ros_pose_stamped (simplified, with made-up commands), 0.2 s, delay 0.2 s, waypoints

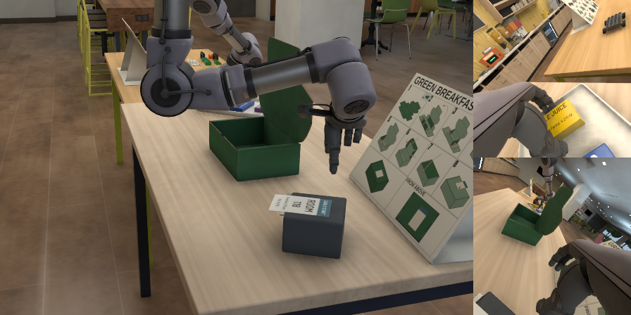R 325 -132 943, 2 17 -98, 8 98 17, 62, tips 15 8 125, 24 85 126, 5 85 126, -11 40 66, -27 37 59. L 37 755 832, 0 0 -100, 93 -36 0, 60, tips 15 -9 125, 24 -84 125, 5 -84 126, -11 -40 66, -27 -38 59. Base. Camera 166 -1214 1345, -3 94 -35, 100 4 1
right_pose: {position: {x: 0.3247, y: -0.1320, z: 0.9427}, orientation: {x: 0.041, y: 0.995, z: 0.088, w: 0.006}}
right_gripper: {position: 0.0622}
right_thumb: {thumb_x: 0.0148, thumb_y: 0.0082, thumb_z: 0.1245}
right_index: {index_x: 0.0240, index_y: 0.0853, index_z: 0.1255}
right_middle: {middle_x: 0.0050, middle_y: 0.0855, middle_z: 0.1255}
right_ring: {ring_x: -0.0113, ring_y: 0.0397, ring_z: 0.0657}
right_little: {little_x: -0.0270, little_y: 0.0373, little_z: 0.0594}
left_pose: {position: {x: 0.0369, y: 0.7549, z: 0.8317}, orientation: {x: 0.825, y: 0.565, z: 0.000, w: 0.002}}
left_gripper: {position: 0.0599}
left_thumb: {thumb_x: 0.0153, thumb_y: -0.0092, thumb_z: 0.1245}
left_index: {index_x: 0.0239, index_y: -0.0842, index_z: 0.1253}
left_middle: {middle_x: 0.0050, middle_y: -0.0840, middle_z: 0.1255}
left_ring: {ring_x: -0.0113, ring_y: -0.0397, ring_z: 0.0663}
left_little: {little_x: -0.0271, little_y: -0.0379, little_z: 0.0591}
base: {forward: 0.0000, left: 0.0000, turn_left: 0.000}

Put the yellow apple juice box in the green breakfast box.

right_pose: {position: {x: 0.3242, y: -0.1328, z: 0.9418}, orientation: {x: 0.039, y: 0.996, z: 0.082, w: 0.004}}
right_gripper: {position: 0.0617}
right_thumb: {thumb_x: 0.0155, thumb_y: 0.0082, thumb_z: 0.1246}
right_index: {index_x: 0.0240, index_y: 0.0845, index_z: 0.1255}
right_middle: {middle_x: 0.0050, middle_y: 0.0854, middle_z: 0.1257}
right_ring: {ring_x: -0.0115, ring_y: 0.0396, ring_z: 0.0658}
right_little: {little_x: -0.0272, little_y: 0.0373, little_z: 0.0595}
left_pose: {position: {x: 0.0370, y: 0.7542, z: 0.8242}, orientation: {x: 0.827, y: 0.562, z: 0.001, w: -0.001}}
left_gripper: {position: 0.0597}
left_thumb: {thumb_x: 0.0153, thumb_y: -0.0093, thumb_z: 0.1245}
left_index: {index_x: 0.0240, index_y: -0.0841, index_z: 0.1253}
left_middle: {middle_x: 0.0050, middle_y: -0.0839, middle_z: 0.1255}
left_ring: {ring_x: -0.0112, ring_y: -0.0397, ring_z: 0.0662}
left_little: {little_x: -0.0274, little_y: -0.0378, little_z: 0.0592}
base: {forward: 0.0000, left: -0.0001, turn_left: 0.000}
